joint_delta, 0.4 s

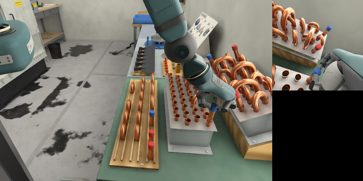R joints 34 54 99 -11 20, 588 -321 135, 16 14 -98, 65 -76 0, 6, tips 18 32 106, 18 61 108, 7 45 63. Torso joints 847. Base. Camera 194 -584 468, 39 75 -53, 89 -46 -1

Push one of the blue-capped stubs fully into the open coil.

R500508499492500494t499502499i500497499m500501500 B500500500
